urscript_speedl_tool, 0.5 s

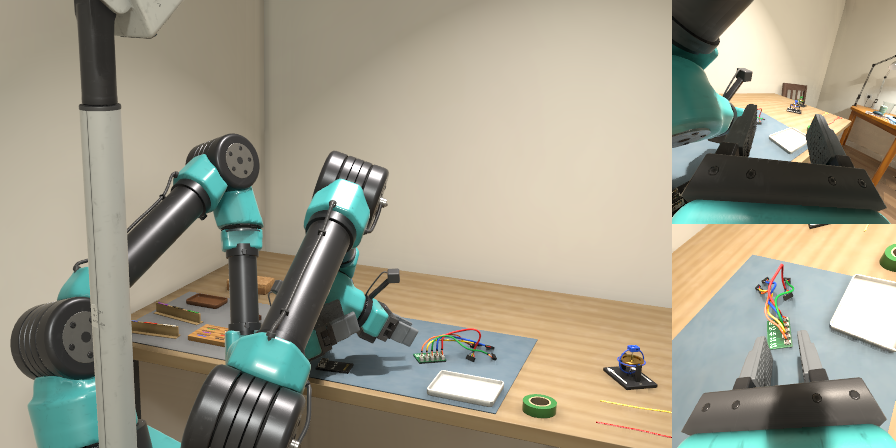R 154 668 1697, 86 48 19, 22 0 -98, 34. L 22 577 1539, 88 -30 37, 38 0 -92, 62. Camera 739, 0 25 97, 100 -1 0

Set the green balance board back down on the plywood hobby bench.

speedl(in_tool([0.092, 0.000, -0.086, 0.00, 0.00, 0.00]), a=5) # right
rq_move(164) # right
speedl(in_tool([0.000, 0.000, 0.000, 0.00, 0.00, 0.00]), a=5) # left
rq_move(88) # left
